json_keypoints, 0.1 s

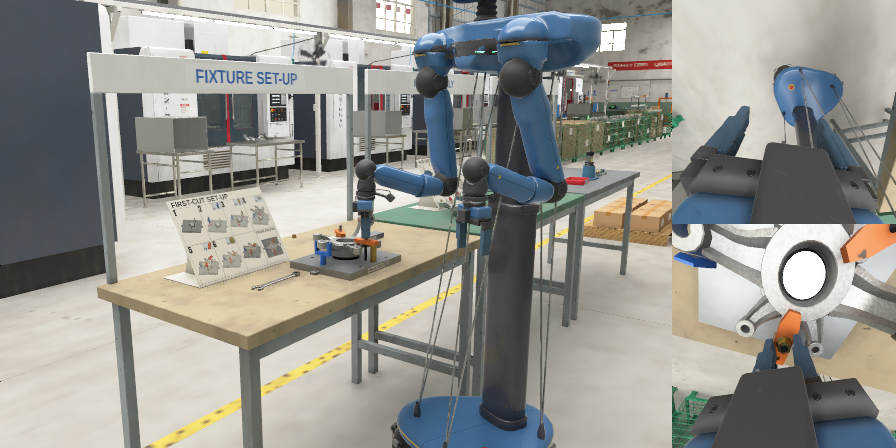R 327 -241 972, 0 0 -100, -56 -83 0, 26. L 235 226 1013, 0 0 -100, 0 -100 0, 94. Base. Camera 1338 1571 1432, -43 -88 -20, -90 44 -1
{"right": {"points": [327.0, -241.2, 1092.2, 340.0, -222.3, 972.2, 314.1, -260.4, 972.2]}, "left": {"points": [234.8, 226.0, 1133.2, 234.8, 169.1, 1013.2, 234.8, 283.1, 1013.3]}, "base": [0.0, 0.0, 0.000]}

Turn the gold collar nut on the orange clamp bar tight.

{"right": {"points": [327.8, -241.4, 1092.0, 329.6, -218.4, 972.0, 325.0, -264.3, 972.0]}, "left": {"points": [234.8, 226.0, 1133.2, 234.8, 169.1, 1013.1, 234.7, 283.1, 1013.2]}, "base": [0.0, -0.1, 0.000]}
